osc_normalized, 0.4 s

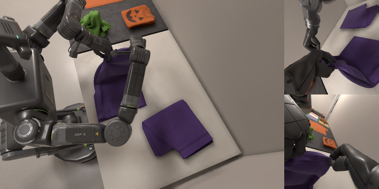R 557 68 1008, -1 34 -94, 33 89 32, 0, tips 18 50 120, 21 60 127, 4 53 124, -13 50 122, -28 52 110. L 411 64 1008, 3 13 -99, -94 34 1, 0, tips 15 -46 122, 26 -59 126, 4 -60 126, -13 -53 122, -27 -53 109. Base. Camera 404 -482 1682, 15 39 -91, 94 -33 2

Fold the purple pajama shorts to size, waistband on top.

[-0.050, 0.287, -0.006, -0.006, -0.003, 0.107, 1.00, 0.000, 0.000, 0.000, 0.000, 0.000, 0.000, 0.000, 0.000, 0.000, 0.000, 0.000, 0.000, 0.000, 0.000, 0.000, -0.040, 0.223, -0.003, -0.001, 0.018, 0.117, 1.00, 0.000, 0.000, 0.000, 0.000, 0.000, 0.000, 0.000, 0.000, 0.000, 0.000, 0.000, 0.000, 0.000, 0.000, 0.000, 0.008, -0.053, -0.107]
